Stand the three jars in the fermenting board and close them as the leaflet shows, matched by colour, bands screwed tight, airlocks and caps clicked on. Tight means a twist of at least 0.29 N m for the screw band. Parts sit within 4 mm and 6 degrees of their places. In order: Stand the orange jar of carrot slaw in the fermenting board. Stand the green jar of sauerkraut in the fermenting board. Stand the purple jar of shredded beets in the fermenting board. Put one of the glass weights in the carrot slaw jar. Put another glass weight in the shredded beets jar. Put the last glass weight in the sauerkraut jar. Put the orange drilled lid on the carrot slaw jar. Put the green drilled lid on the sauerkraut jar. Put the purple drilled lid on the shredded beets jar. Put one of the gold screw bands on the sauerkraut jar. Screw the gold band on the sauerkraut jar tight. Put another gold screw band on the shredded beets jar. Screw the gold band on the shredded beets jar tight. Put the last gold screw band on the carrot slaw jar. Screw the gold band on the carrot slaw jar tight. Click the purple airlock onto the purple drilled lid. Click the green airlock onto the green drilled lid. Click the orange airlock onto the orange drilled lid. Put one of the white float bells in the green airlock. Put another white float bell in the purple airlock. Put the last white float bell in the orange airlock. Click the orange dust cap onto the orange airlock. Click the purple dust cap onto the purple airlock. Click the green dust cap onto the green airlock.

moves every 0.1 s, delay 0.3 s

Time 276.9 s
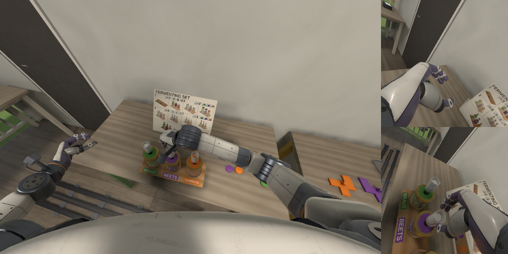C552 R477634323496600503428495569036t515521625i524573625m507572625r490540566l479539559e572619287 L387624329557534574579500439045t515483625i523423625m506424625r490460566l478461560e374584201 E500552

Re473519469
hold
hold
hold
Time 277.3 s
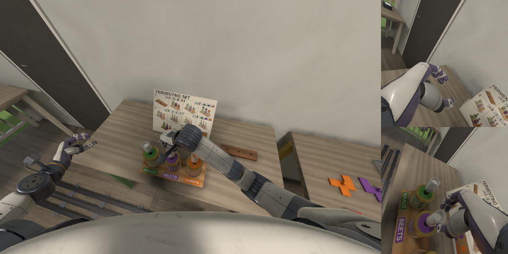C552 R477634323496600503428495569036t515521625i524573625m507572625r490540566l479539559e561628274 L387624330557534574579500439045t515483625i523423625m506424625r490460566l478461560e374584201 E500552

R500498500t500499500m500501500
R500487500t500498500i500502500m500502500e500494510
R501475500e498491516
R512465497499501501500
